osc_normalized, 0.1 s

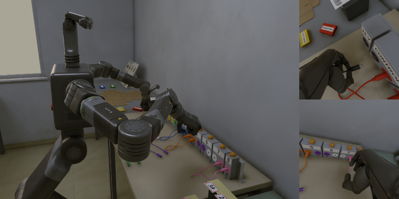R 465 -257 193, 11 30 -95, 94 -34 0, 12, tips 17 28 106, 18 66 108, 6 43 74, -10 40 66, -21 39 59. L 527 429 33, 21 -37 -91, 0 -93 38, 0, tips 17 -38 106, 19 -55 108, 6 -45 63, -10 -43 56, -22 -42 51. Base. Camera -9 -1104 652, 31 90 -30, 95 -32 1

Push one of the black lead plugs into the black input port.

[0.000, 0.000, 0.000, 0.000, 0.000, 0.000, 0.75, 0.000, 0.000, 0.000, 0.000, 0.000, 0.000, 0.000, 0.000, 0.000, 0.000, 0.000, 0.000, 0.000, 0.000, 0.000, 0.056, 0.001, 0.018, 0.005, 0.045, 0.097, 1.00, 0.000, 0.000, 0.000, 0.000, 0.000, 0.000, 0.000, 0.000, 0.000, 0.000, 0.000, 0.000, 0.000, 0.000, 0.000, 0.000, 0.000, 0.000]
